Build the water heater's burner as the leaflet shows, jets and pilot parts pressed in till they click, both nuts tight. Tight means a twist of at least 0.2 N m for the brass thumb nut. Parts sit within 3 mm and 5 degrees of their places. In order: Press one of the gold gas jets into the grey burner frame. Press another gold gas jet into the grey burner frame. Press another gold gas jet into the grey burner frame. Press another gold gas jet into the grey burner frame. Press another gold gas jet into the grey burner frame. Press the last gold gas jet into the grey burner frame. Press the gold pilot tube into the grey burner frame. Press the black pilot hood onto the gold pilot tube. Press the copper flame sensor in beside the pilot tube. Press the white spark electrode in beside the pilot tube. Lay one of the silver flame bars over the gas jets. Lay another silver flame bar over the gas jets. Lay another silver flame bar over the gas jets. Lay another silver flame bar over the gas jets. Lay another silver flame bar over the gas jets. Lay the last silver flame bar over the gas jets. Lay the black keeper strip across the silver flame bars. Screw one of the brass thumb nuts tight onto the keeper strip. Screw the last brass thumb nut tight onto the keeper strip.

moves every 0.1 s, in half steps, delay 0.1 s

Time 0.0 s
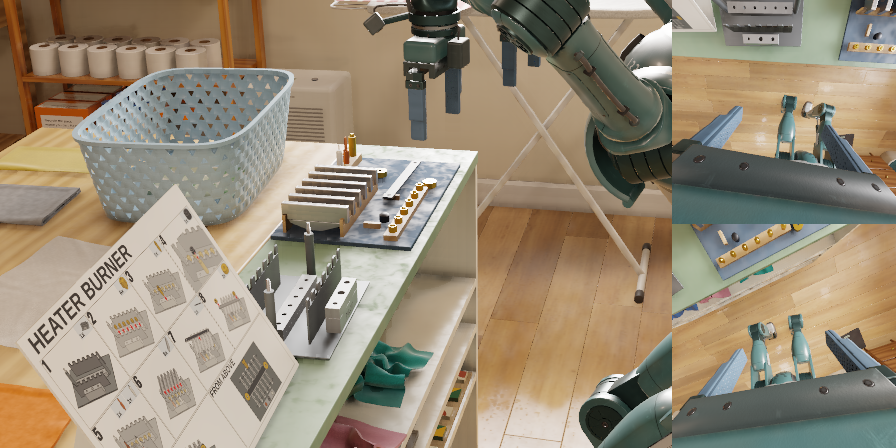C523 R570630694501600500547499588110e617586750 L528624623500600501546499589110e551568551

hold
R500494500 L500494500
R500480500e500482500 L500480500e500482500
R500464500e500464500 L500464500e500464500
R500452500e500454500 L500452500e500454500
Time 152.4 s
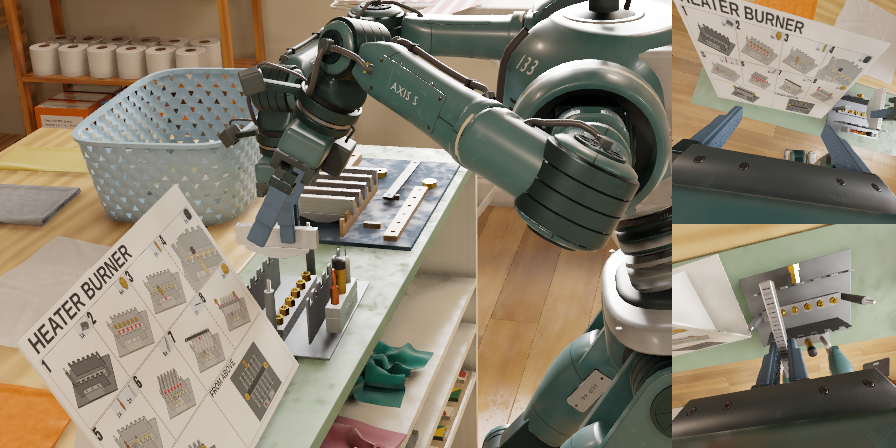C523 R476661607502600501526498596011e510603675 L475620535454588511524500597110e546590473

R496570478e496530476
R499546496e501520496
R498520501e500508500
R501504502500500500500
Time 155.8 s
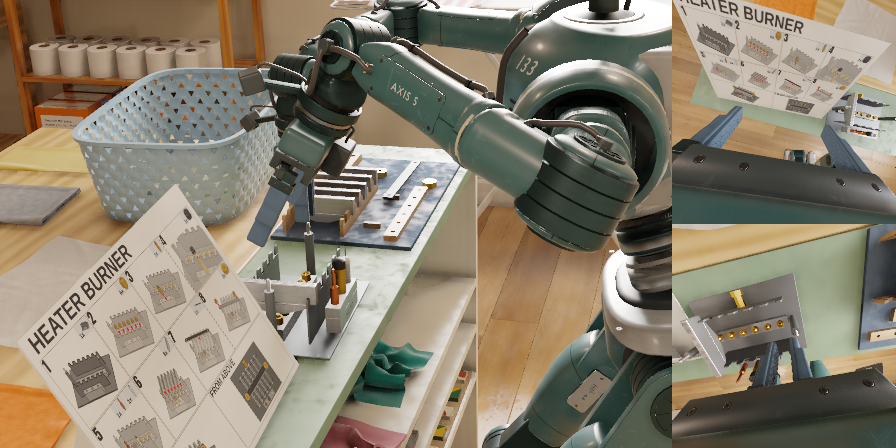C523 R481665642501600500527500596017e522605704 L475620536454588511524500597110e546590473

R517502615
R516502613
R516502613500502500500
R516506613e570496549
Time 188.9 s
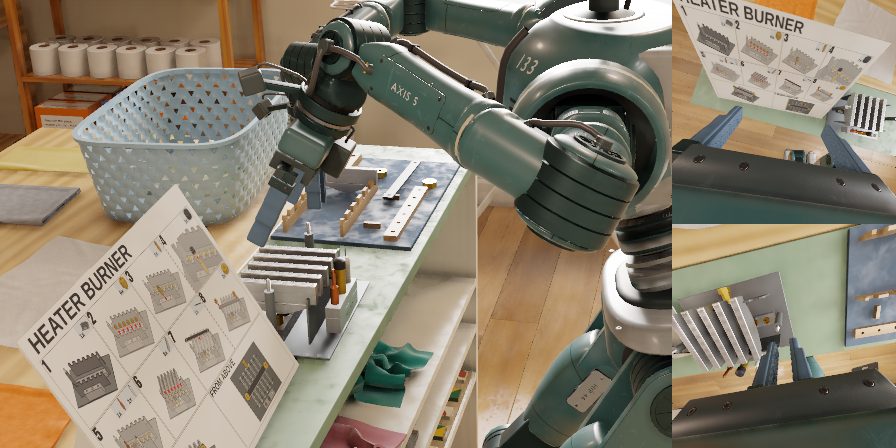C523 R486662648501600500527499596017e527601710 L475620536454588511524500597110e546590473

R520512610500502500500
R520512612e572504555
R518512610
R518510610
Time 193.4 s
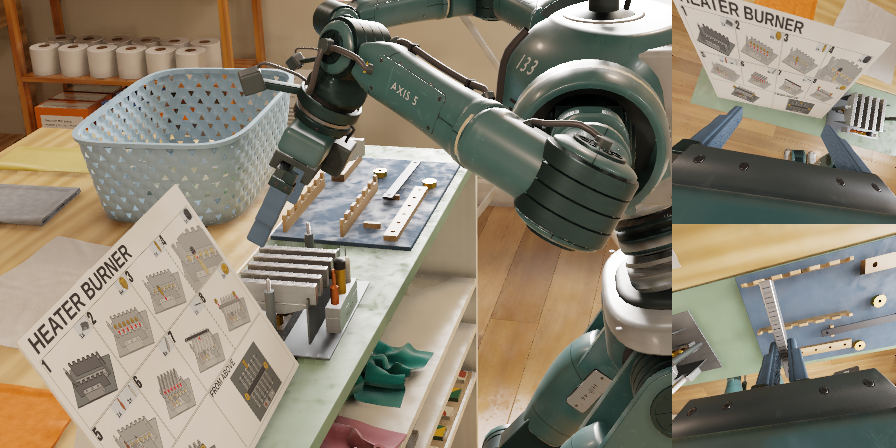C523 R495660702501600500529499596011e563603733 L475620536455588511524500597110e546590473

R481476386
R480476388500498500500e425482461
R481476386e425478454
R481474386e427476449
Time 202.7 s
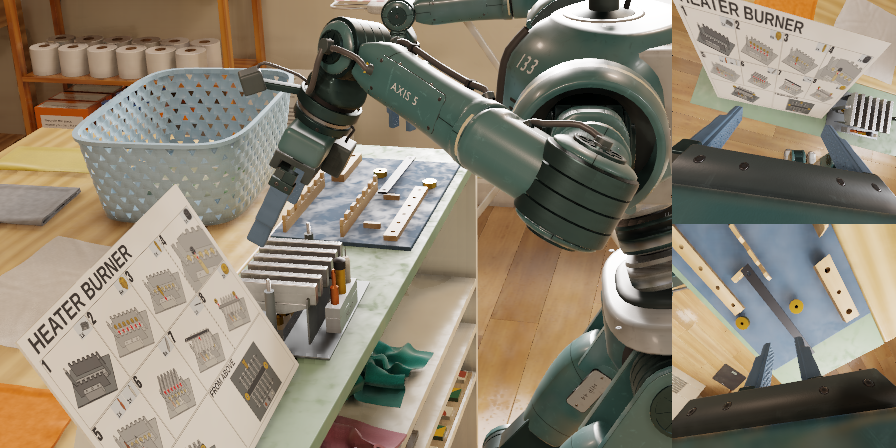C523 R523672754500600497422502563030e595607736 L475620536454588511524500597110e546590473

R497554510499462503500
R497552510501462502500
R496550508500464500500
R498544505498474501500
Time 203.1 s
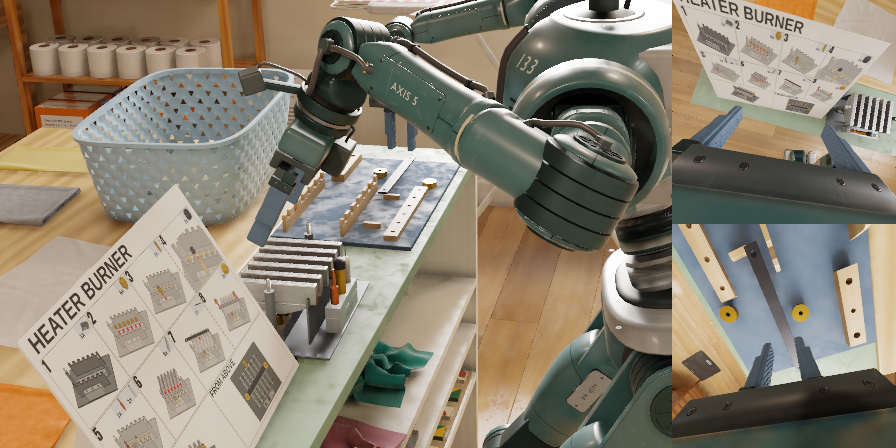C523 R523683756500600496408502539030e592609736 L475620536455588511524500597110e546590473

R499536503499486503500
R501522502501494502500
hold
hold
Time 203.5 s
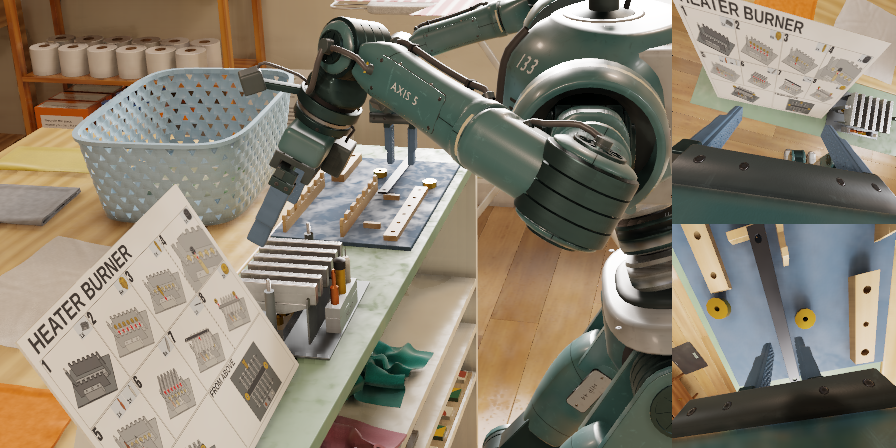C523 R522689756500600495405501530030e590610737 L475620536454588511524500597110e546590473

hold
R500510500
R498520501
R498524501497500499500
R498518501
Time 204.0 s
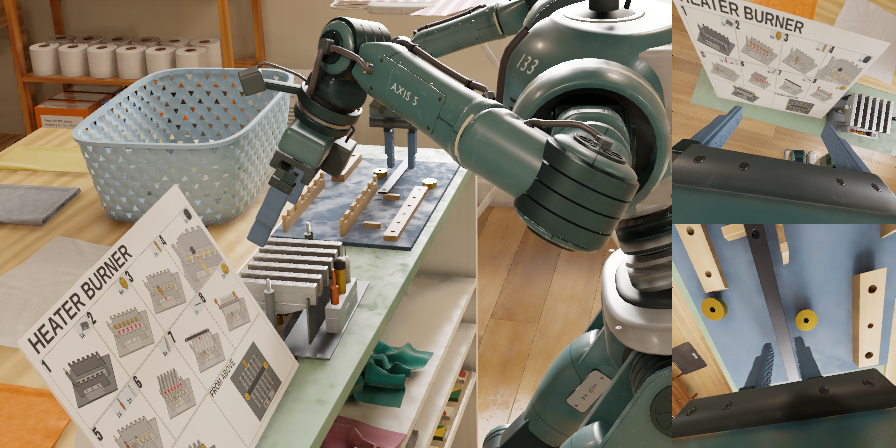C523 R522691756500600495405501530030e589611737 L475620536455588511524500597110e546590473

R500510500
hold
hold
R500500500500500500470
hold
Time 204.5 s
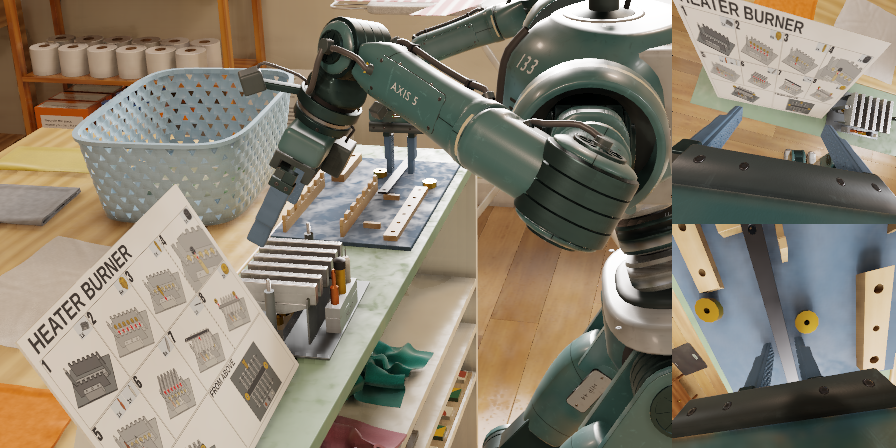C523 R522694757500600494405502530030e588611737 L475620536455588511524500597110e546590473

hold
hold
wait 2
R500496500
R499478498
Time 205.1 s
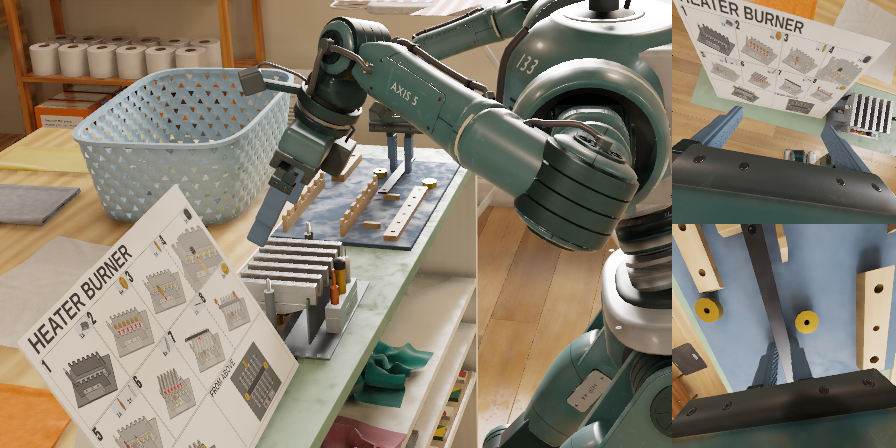C523 R522694757500600494405502530017e588611737 L475620536455588511524500597110e546590473

R498454494
R492430477
R485416458
R478424438500498500500
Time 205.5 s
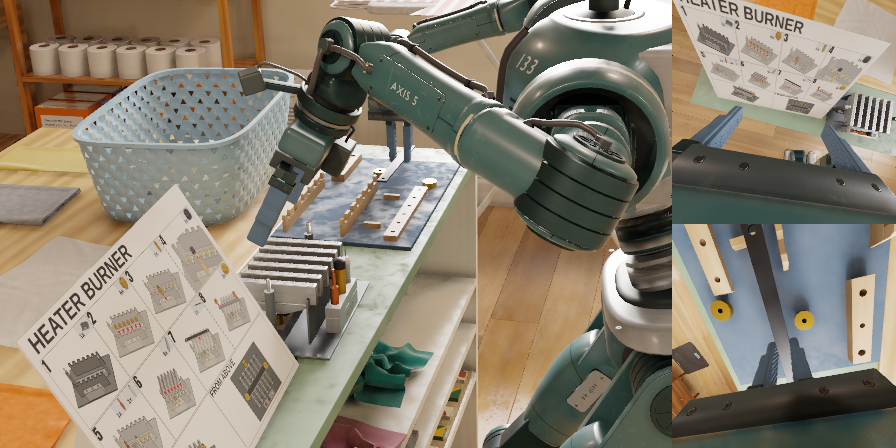C523 R522685755500600494405502530017e590610737 L475620536455588511524500597110e546590473

R472440421
R467458408
R465470400502500499500
R463478396e462496501 Le502500499
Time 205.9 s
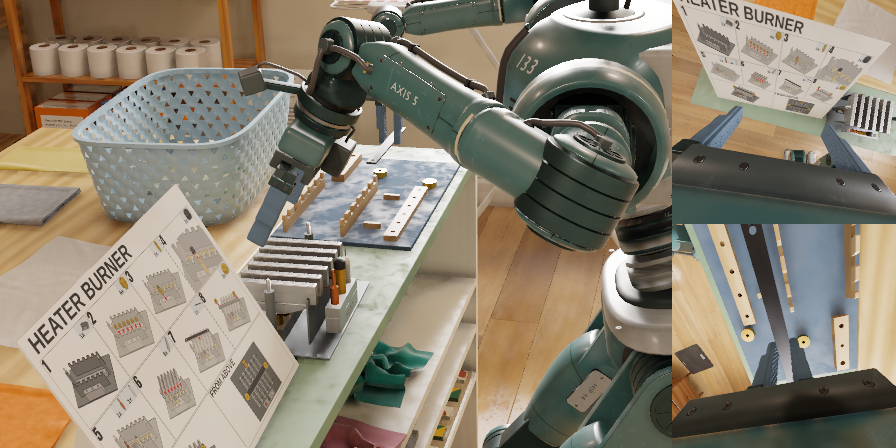C523 R516672739500600495404502529017e590608737 L475620536455588511524500597110e546590473

R463484396500498500500e456494501
R463486396
R463488396
R463486396500500500500
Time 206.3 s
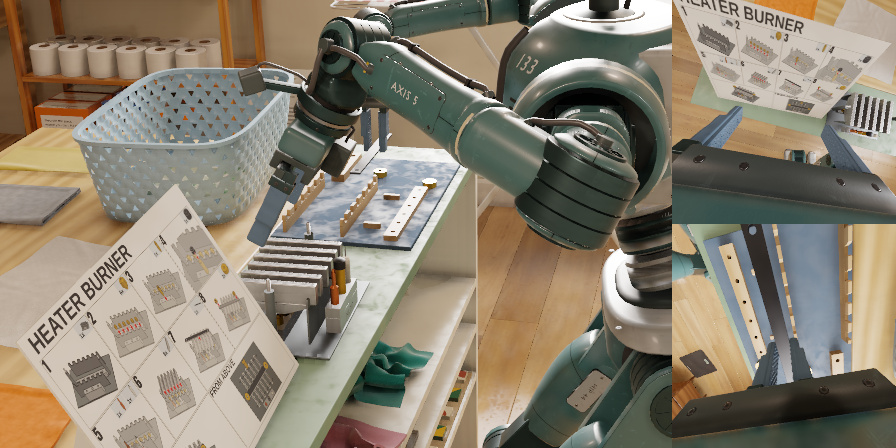C523 R509669718500600496404501528017e581608737 L475620536454588511524500597110e546590473

R463486396
R464488398500498500500
R463486396e419494480
R465486396500498500500e416492472
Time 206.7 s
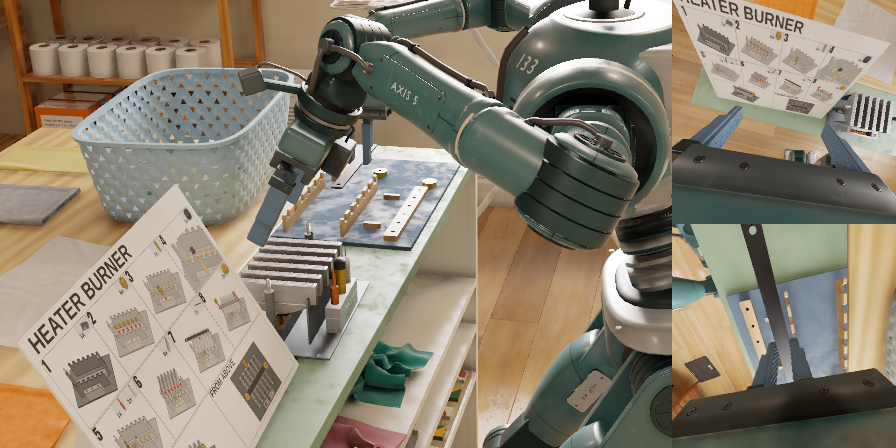C523 R501666697500600497404501528017e567609734 L475620536455588511524500597110e546590473

R465484396e412492465
R463486396
R464486398500498500500
R466486397
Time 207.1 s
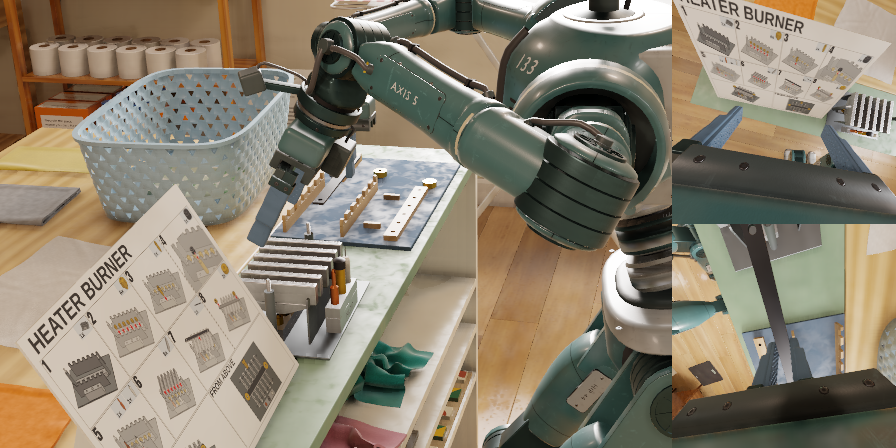C523 R494663676501600498404501527017e549607727 L475620536455588511524500597110e546590473

R465486396
R463486396500500500500e420492430
R463486396e424488423
R466490397500498500500e432490420
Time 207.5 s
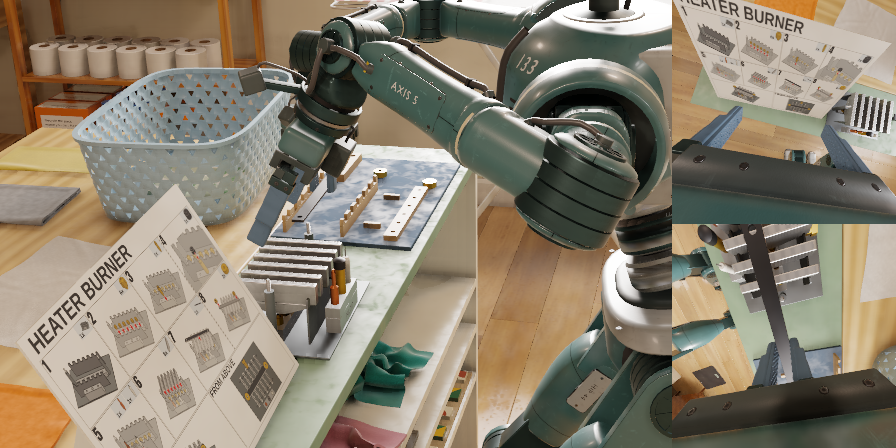C523 R486660654501600499404501527017e531606714 L475620536454588511524500597110e546590473

R467496399500498500500e439494418
R469510405
R473528416
R481540447501500502500
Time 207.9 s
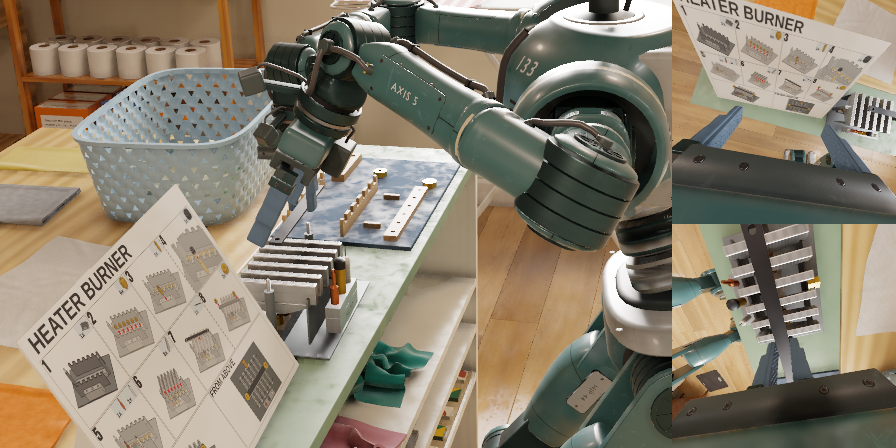C523 R479660634501600500403501526017e518605697 L475620536455588511524500597110e546590473

R492542477
R499528496
R500510500
hold
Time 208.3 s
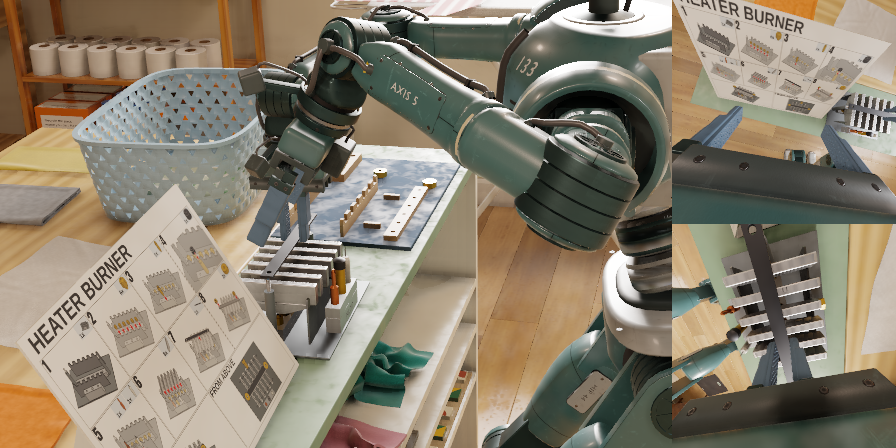C523 R477668626501600500403501526017e515609691 L475620536455588511524500597110e546590473

hold
R499502503
R498508505
R499516503
R500522500
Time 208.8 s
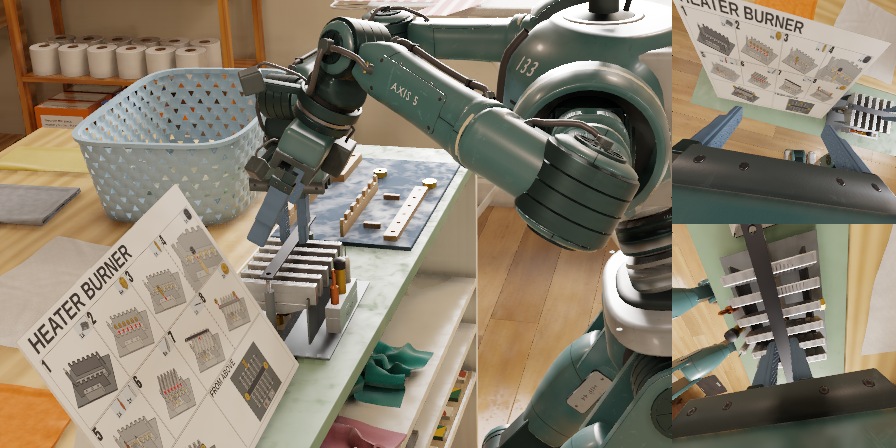C523 R477668627501600500403501526017e515610691 L475620536454588511524500597110e546590473

R500522500
R500518500
R500508500498500501500
hold
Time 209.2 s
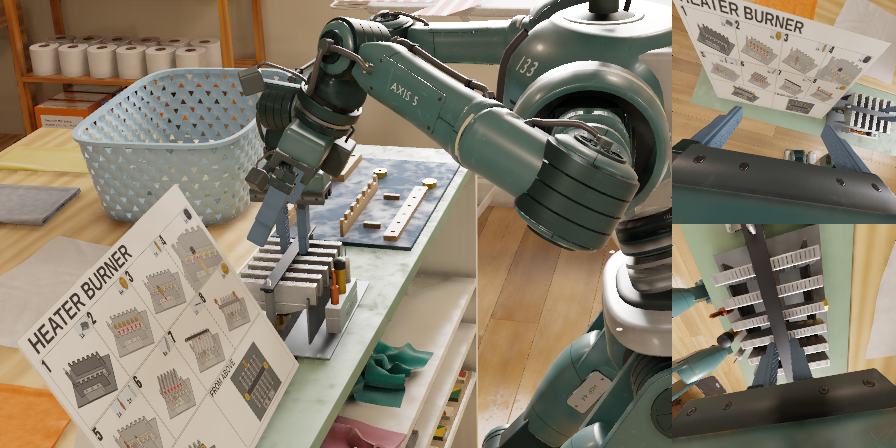C523 R476673627501600500403501526017e515612691 L475620536455588511524500597110e546590473

hold
R500500500
R500500500500500500513
hold
hold
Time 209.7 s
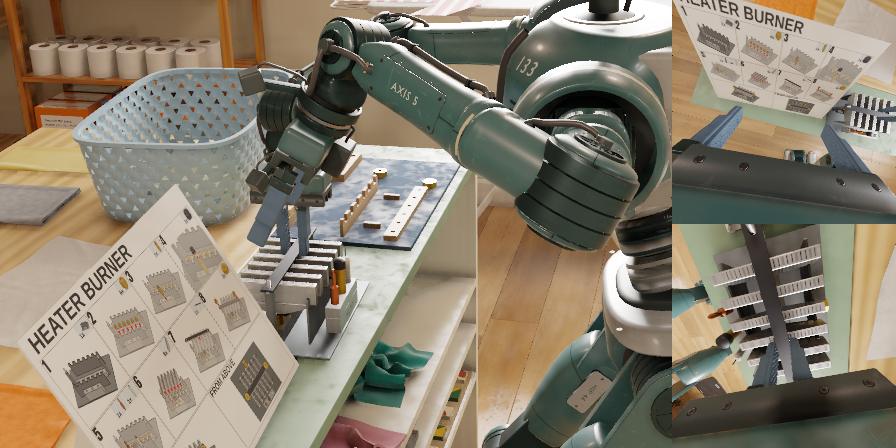C523 R476673627500600499403501526017e515612691 L475620536455588511524500597110e546590473

hold
R501498502
R502480506
R504460518
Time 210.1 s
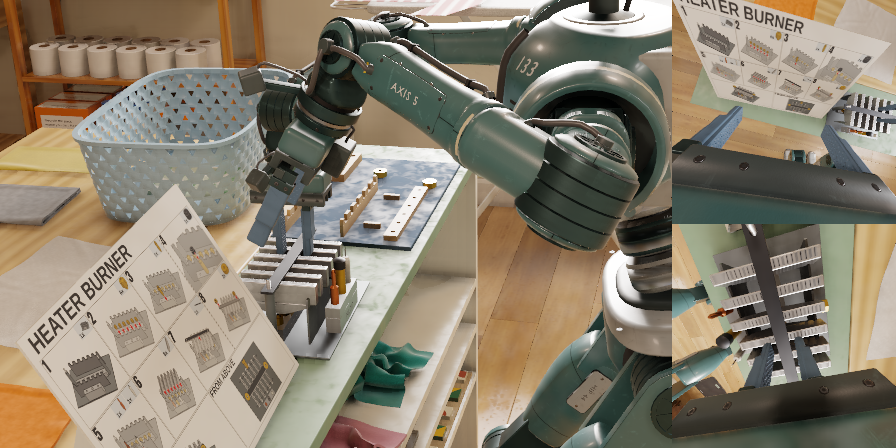C523 R476673627500600499403501526030e515612691 L475620536455588511524500597110e546590473

R513456550
R523470583e540478573
R528488605
R530502610
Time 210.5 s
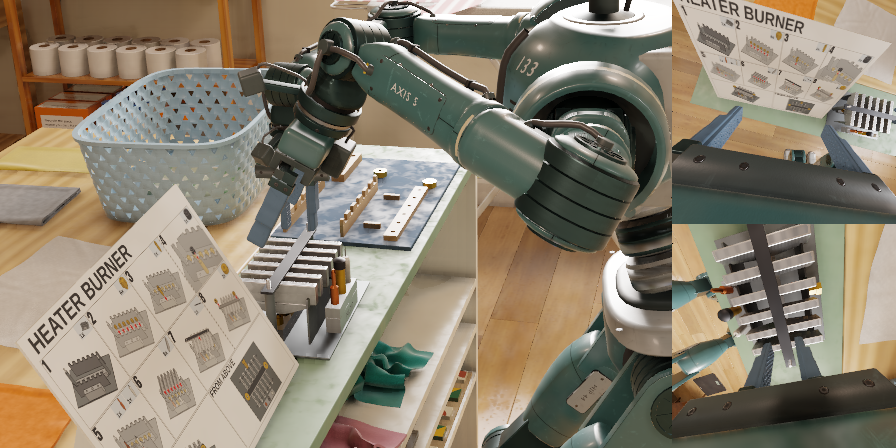C523 R479666637500600499403500526030e519608700 L475620535455588511524500597110e546590473

R530512610501502497500
R528514611
R530516610e574502565
R531516612e579498561
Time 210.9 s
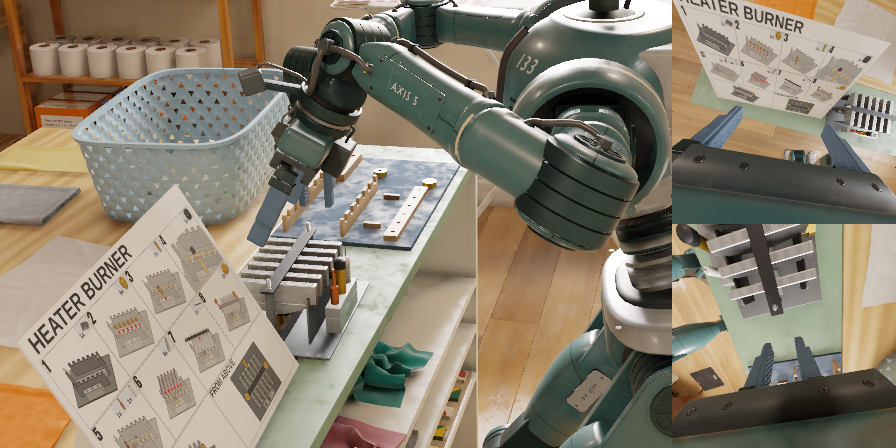C523 R485666656501600499404501526030e533609716 L475620536455588511524500597110e546590473

R530514610500502500500e581496554
R530514610
R530514610502502499500
R531516612
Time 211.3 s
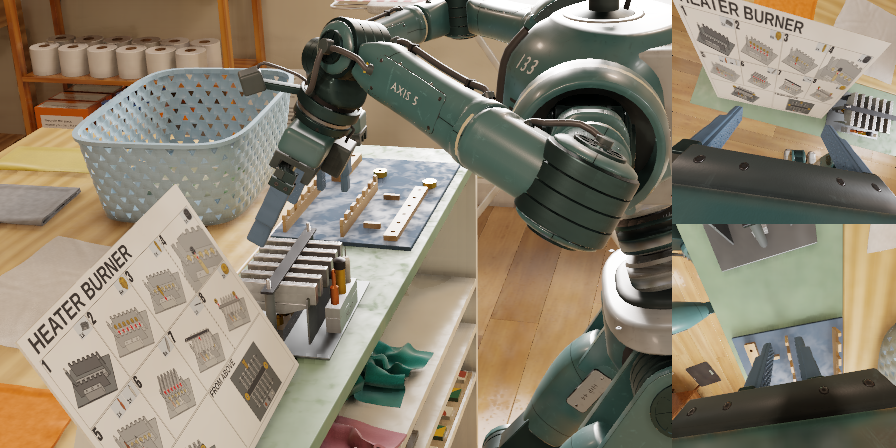C523 R492670682501600499404501527030e550609728 L475620536454588511524500597110e546590473

R530514610
R530514610
R532514610
R533516611502502499500
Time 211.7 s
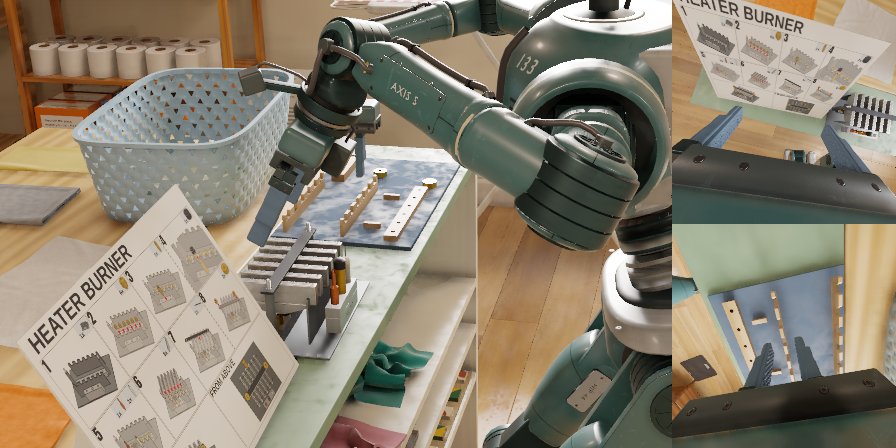C523 R498673705501600499404502528030e566610734 L475620536454588511524500597110e546590473

R530516610
R530514610
R530516610500502500500
R532522608
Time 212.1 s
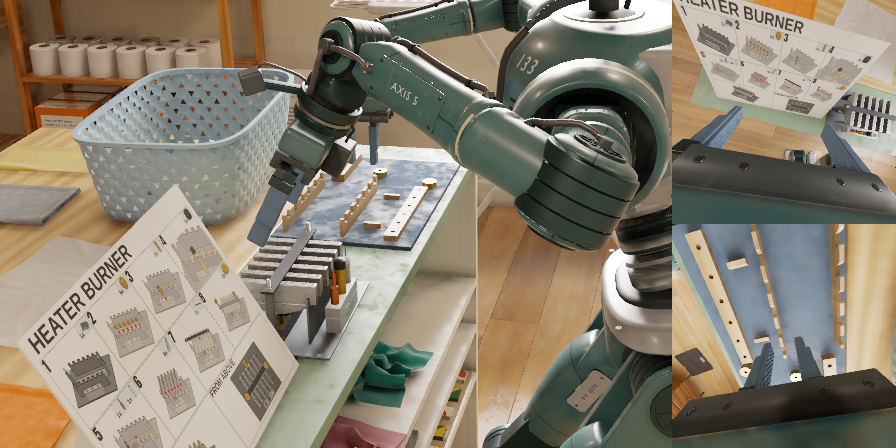C523 R504676725502600499404502528030e577610736 L475620536454588511524500597110e546590473

R529534600
R526544586
R517550560502502499500e496500501
R508546529
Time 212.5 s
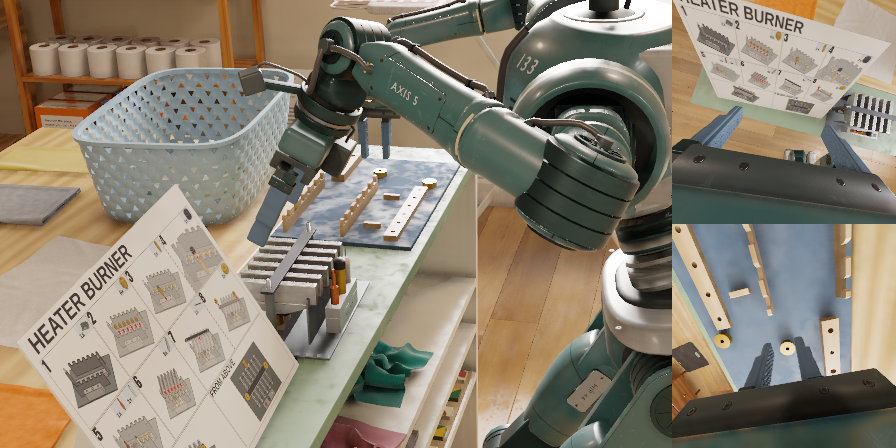C523 R511683748502600498404502529030e582611737 L475620536454588511524500597110e546590473

R501526508
hold
R500502500
hold
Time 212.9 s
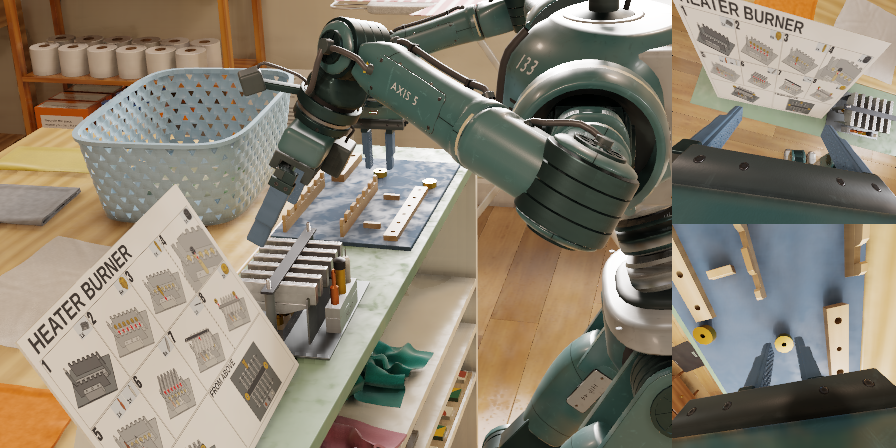C523 R512689752502600499405502530030e580611736 L475620536454588511524500597110e546590473

R500502500500500500510
R500510500
R501518502
R501522502
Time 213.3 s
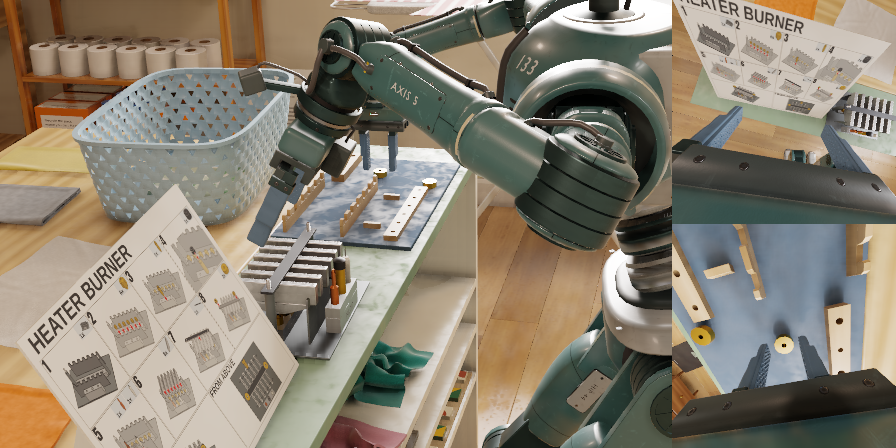C523 R512691752502600499405502530040e580611736 L475620536454588511524500597110e546590473

R500518500
hold
R500504500
hold
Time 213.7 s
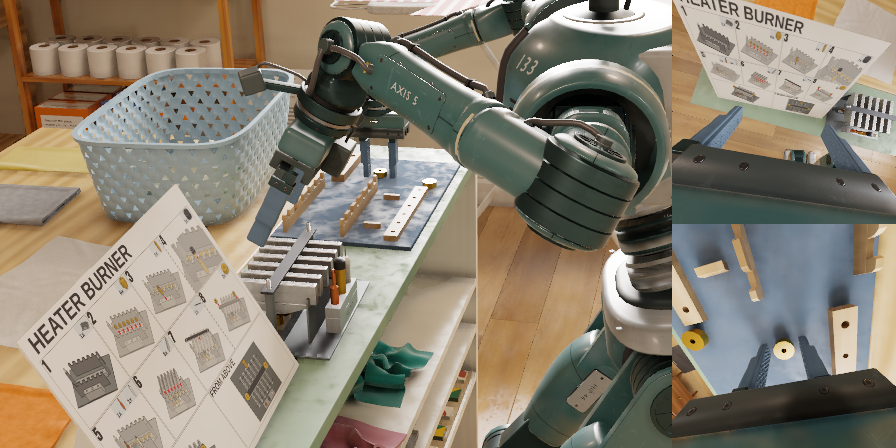C523 R512694752502600499405502530040e579612736 L475620536454588511524500597110e546590473

hold
R500500500500500500460
hold
hold
hold
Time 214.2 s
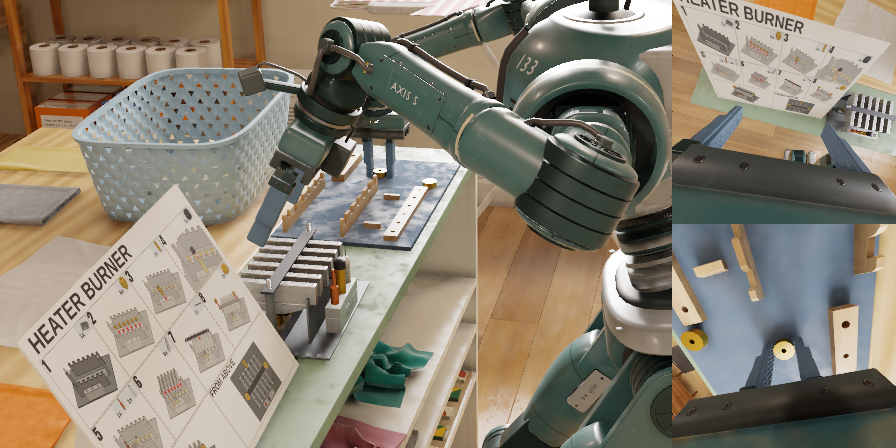C523 R512694752502600499405502530026e579612736 L475620536455588511524500597110e546590473

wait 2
R499496498
R498476494
R495456485
R487444458500498500500
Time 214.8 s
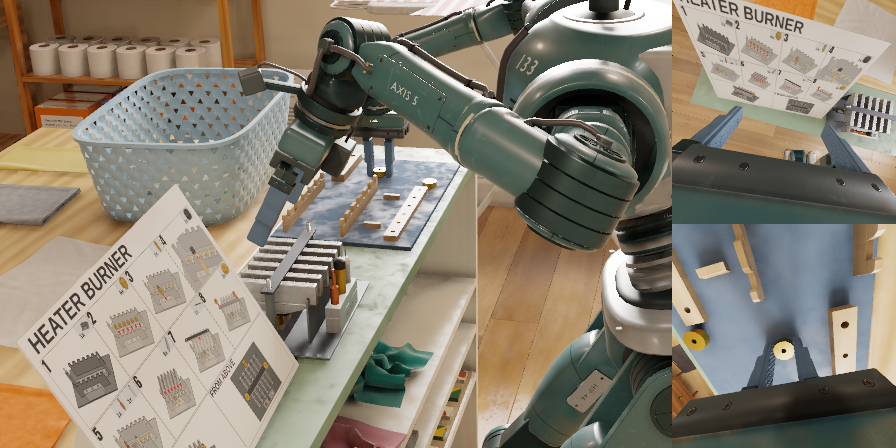C523 R512692752502600499405502530025e579612736 L475620536455588511524500597110e546590473

R479442429
R474452409500498500500
R471462400
R470470396
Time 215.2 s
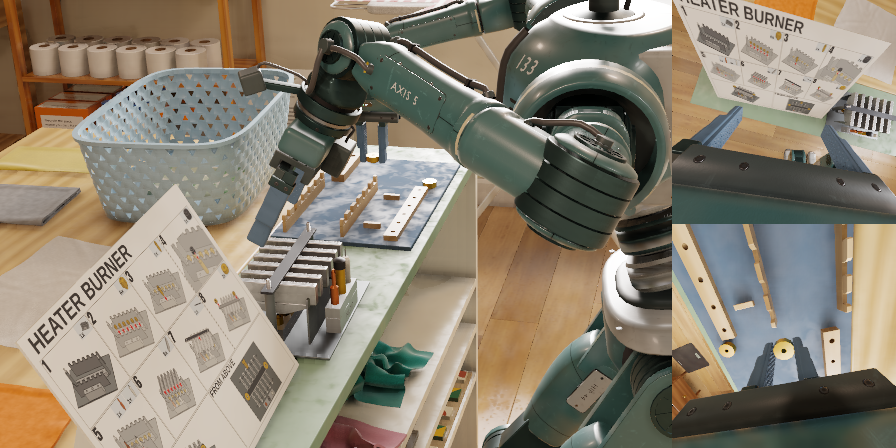C523 R508681739501600499404502529025e580610736 L475620536455588511524500597110e546590473

R467472393
R469474394498498501500
R469474394e446490491
R469474394e443490488
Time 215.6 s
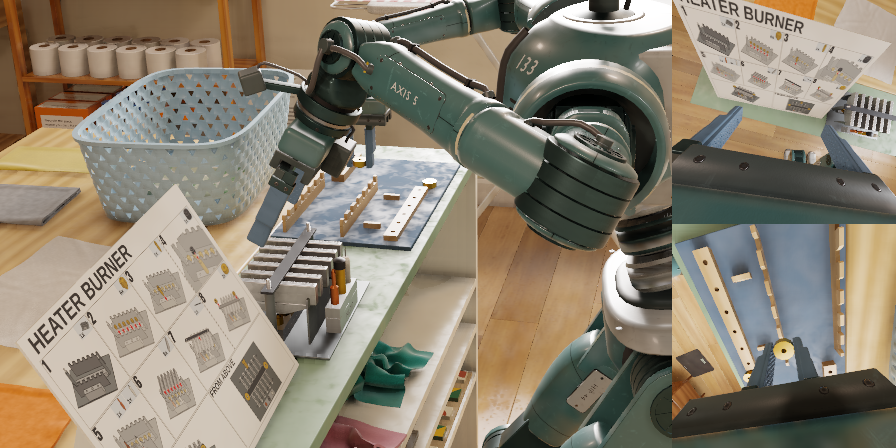C523 R502675718501600499404501528025e573610736 L475620536455588511524500597110e546590473

R469474394
R471474394500498500500
R472474395
R471474394
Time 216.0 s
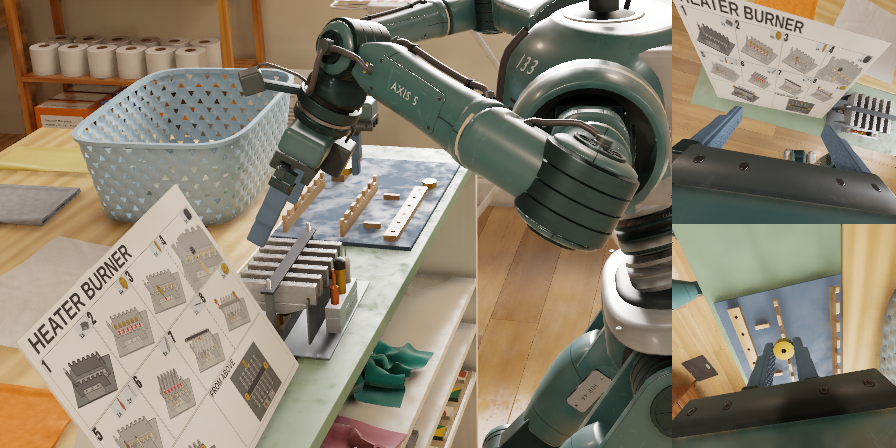C523 R496669696501600500404501528025e560609732 L475620536455588511524500597110e546590473

R469474394e421490462
R469474394498498501500e421488456
R469474394e423488449
R471476394e425490444
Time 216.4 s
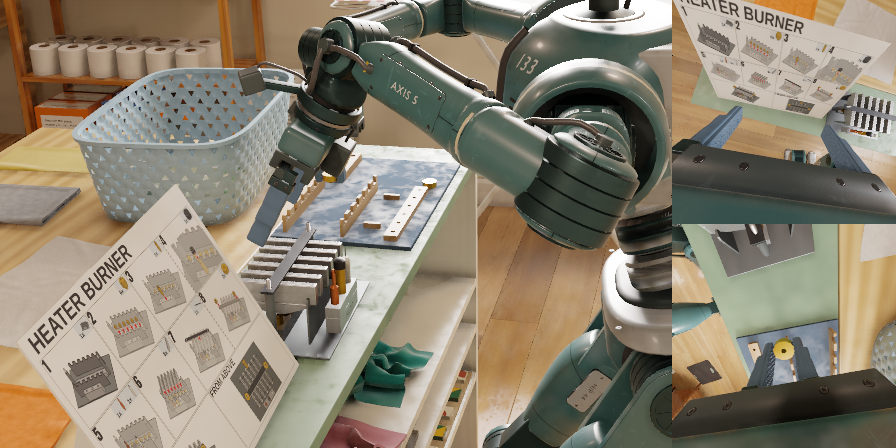C523 R489664674501600500404501527025e544607725 L475620536454588511524500597110e546590473

R471480394e428492439
R473498399500498500500e433500435
R474516409e441508436
R483534440e464514458
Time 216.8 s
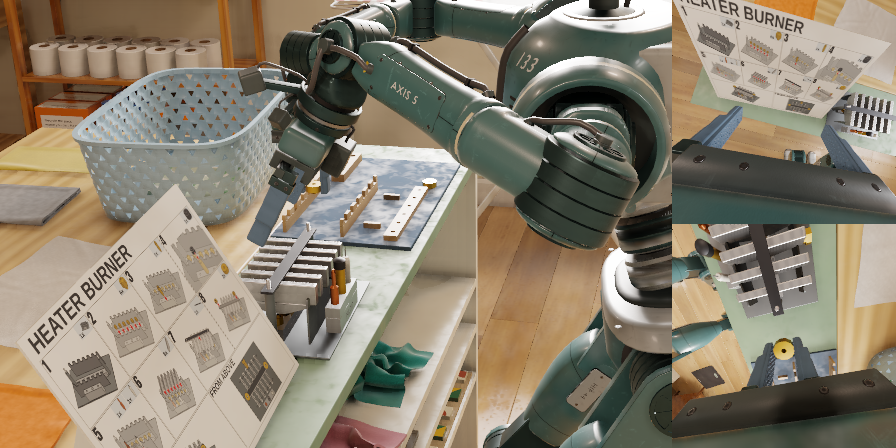C523 R483661652501600500403501526025e528605712 L475620536455588511524500597110e546590473

R493538475
R499528496
hold
hold
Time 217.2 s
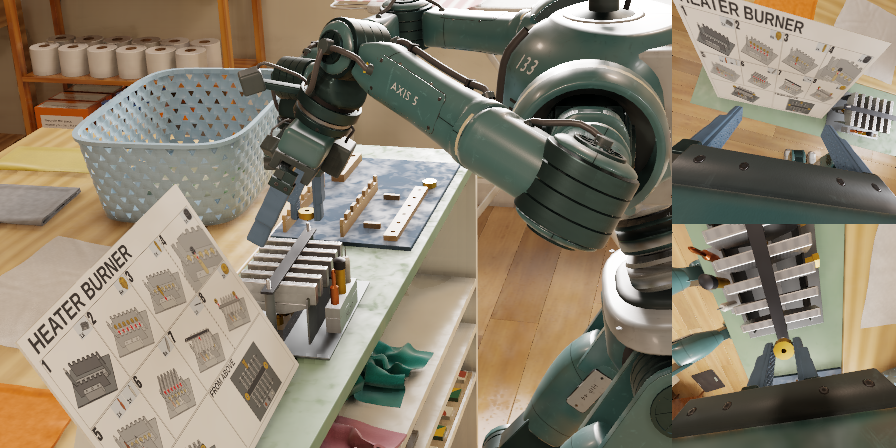C523 R481667645501600500403501526025e523609706 L475620536455588511524500597110e546590473

hold
R500500500
R502502499
R504504499
R504508499
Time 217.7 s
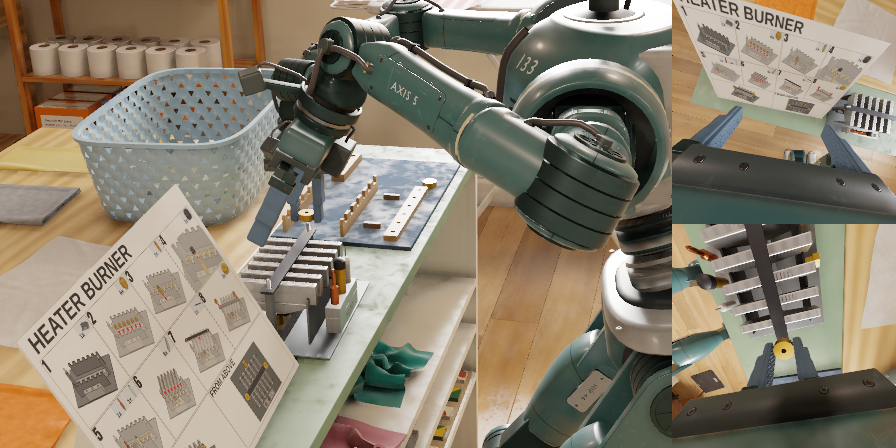C523 R481668645501600500403501526025e523609706 L475620536454588511524500597110e546590473

R502510499
R500510500
R500512500
R500510500
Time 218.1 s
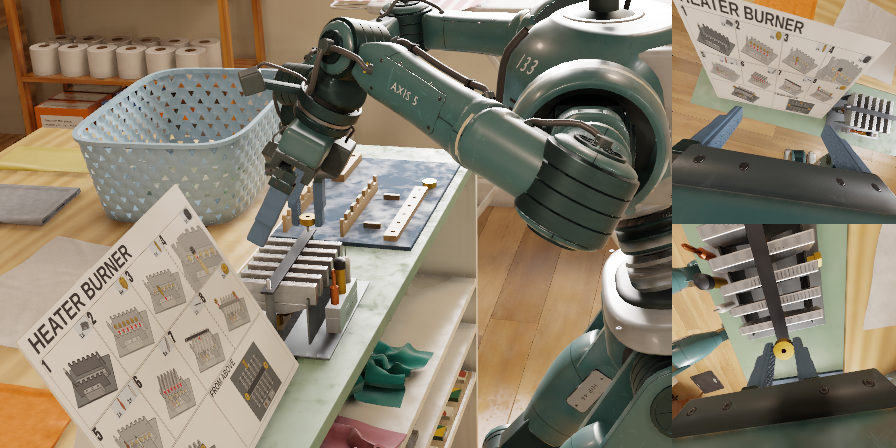C523 R481669644500600500403500526025e524610706 L475620536455588511524500597110e546590473

R500508500
hold
hold
R503502501499540498500
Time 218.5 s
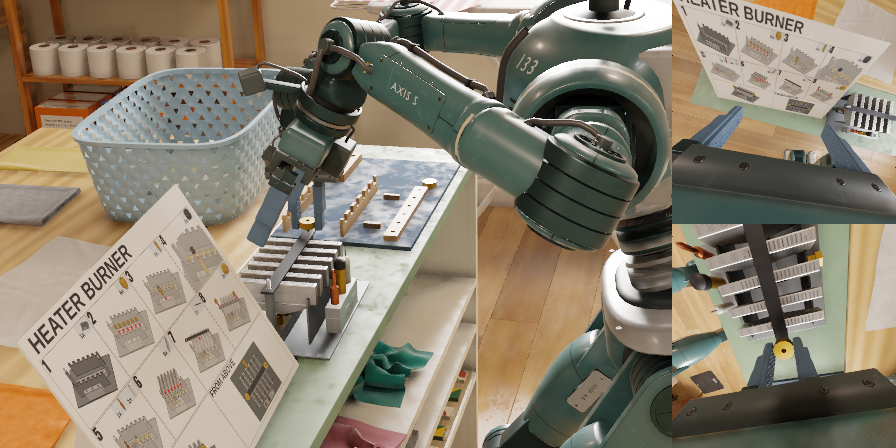C523 R481671644501600500403501526025e523610706 L475620536455588511524500597110e546590473

R503502501499582498500
R503502501499604498500e500500500
R501502502501606497500
R501502502501606497500
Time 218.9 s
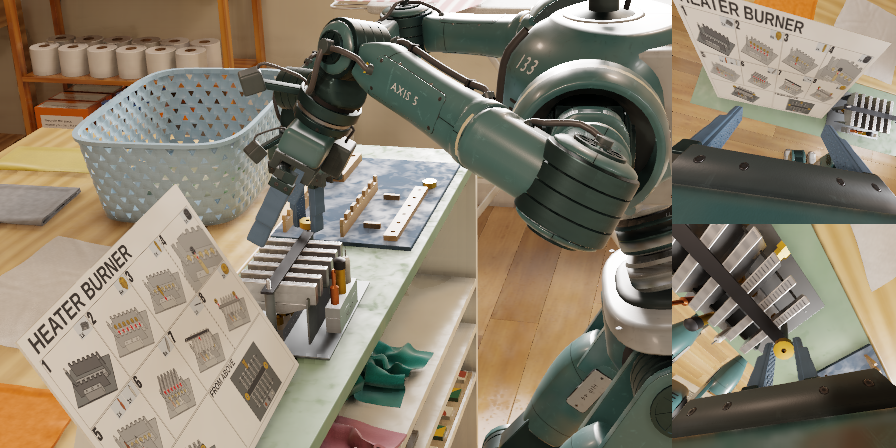C523 R481671644501600500432501573025e524611706 L475620536455588511524500597110e546590473

R500502500499604498500
R498502501500606500500e500500500
R498502501500604500500
R499502503500604500500
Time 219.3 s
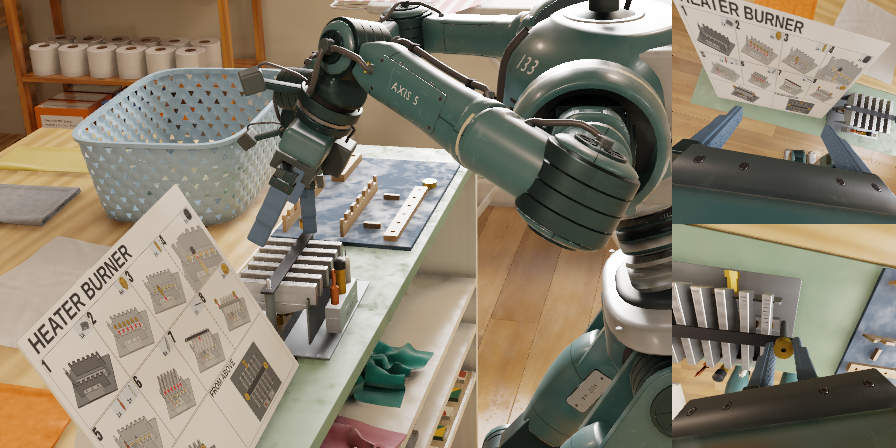C523 R482671644501600500500500600024e523611706 L475620536454588511524500597110e546590473

R499502503500604500500
R499502503499606498500e500500500
R499502503499606498500
R499502504501606497500
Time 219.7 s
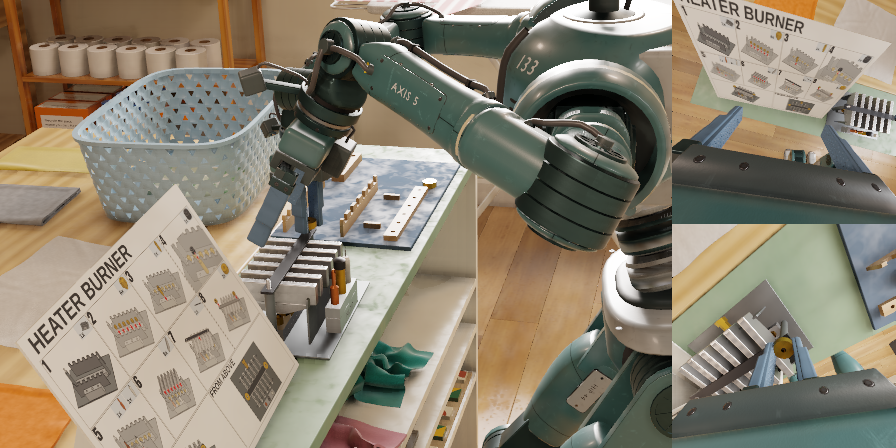C523 R482671644501600500561500579024e524612706 L475620535454588511524500597110e546590473

R499502504501604497500
R499502504501604497500e500498500
R501502504501598497500
R502502506501562497500
